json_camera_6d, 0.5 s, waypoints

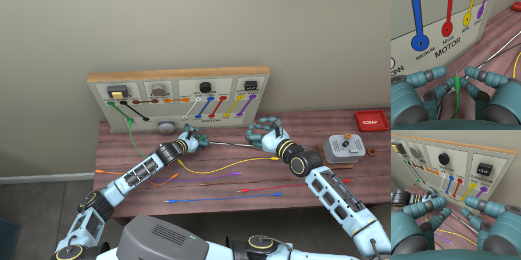R 191 -15 971, -50 -48 72, 84 -49 25, 25, tips 19 -21 109, 19 21 110, -19 17 131, -19 -17 131. L 27 21 1252, 58 -31 75, 73 61 -31, 25, tips 19 20 109, 19 -21 109, -19 -9 132, -19 14 133. Base. Camera 1996, 0 -46 -89
{"right": {"position": [0.191, -0.015, 0.971], "rotation": [-0.232, -0.731, -0.642, 0.837, -0.486, 0.251], "gripper": 0.025, "thumb": [0.019, -0.021, 0.109], "index": [0.019, 0.021, 0.110], "middle": [-0.019, 0.017, 0.131], "ring": [-0.019, -0.017, 0.131]}, "left": {"position": [0.027, 0.021, 1.252], "rotation": [0.359, -0.729, -0.582, 0.728, 0.609, -0.315], "gripper": 0.025, "thumb": [0.019, 0.020, 0.109], "index": [0.019, -0.021, 0.109], "middle": [-0.019, -0.009, 0.132], "ring": [-0.019, 0.014, 0.133]}, "base": [0.000, 0.000, 0.000]}

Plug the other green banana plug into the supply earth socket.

{"right": {"position": [0.192, -0.015, 0.972], "rotation": [-0.232, -0.732, -0.641, 0.838, -0.485, 0.251], "gripper": 0.025, "thumb": [0.019, -0.021, 0.109], "index": [0.019, 0.020, 0.110], "middle": [-0.019, 0.016, 0.131], "ring": [-0.019, -0.016, 0.131]}, "left": {"position": [0.019, 0.019, 1.245], "rotation": [0.351, -0.732, -0.584, 0.739, 0.600, -0.307], "gripper": 0.025, "thumb": [0.019, 0.020, 0.109], "index": [0.019, -0.021, 0.109], "middle": [-0.019, 0.001, 0.128], "ring": [-0.019, 0.003, 0.130]}, "base": [0.000, 0.000, 0.000]}
